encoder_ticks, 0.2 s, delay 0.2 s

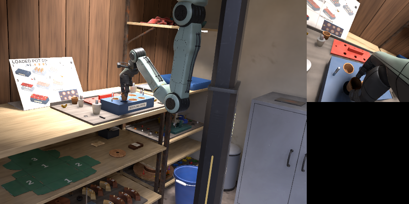R joints 24 -3 133 -15 -95 19, 451 -199 129, 0 0 -100, 67 -75 0, 21, tips 19 27 149, 20 82 151, 8 52 85, -13 49 76. Torso joints 703. Base. Camera -223 1355 528, 29 -92 -25, -94 -32 8
2318,2009,3565,1883,963,2261,21,19,27,149,20,82,151,8,52,85,-13,49,76,703,0,0,2048

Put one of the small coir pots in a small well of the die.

2319,2001,3549,1884,987,2266,5,20,32,148,21,78,150,8,52,85,-13,49,76,703,0,0,2048
